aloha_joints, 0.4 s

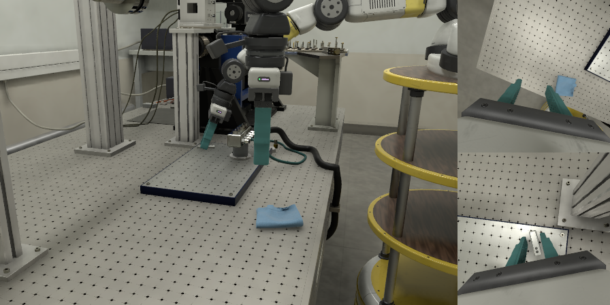R joints -11 90 3 40 -16 31 1, 838 57 16, 34 12 -93, 35 -94 0, 33. L joints 62 55 26 69 -33 56 -18, 513 651 190, 0 0 -100, 20 -98 0, 59. Camera 371 1317 395, 28 -92 -29, -96 -29 1
[1.086, 0.958, 0.449, 1.205, -0.576, 0.976, -0.320, 0.54, -0.191, 1.576, 0.060, 0.700, -0.286, 0.547, 0.021, 0.30]

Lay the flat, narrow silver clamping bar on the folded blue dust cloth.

[1.086, 0.958, 0.449, 1.204, -0.576, 0.976, -0.320, 0.54, -0.191, 1.579, 0.060, 0.693, -0.286, 0.552, 0.020, 0.00]
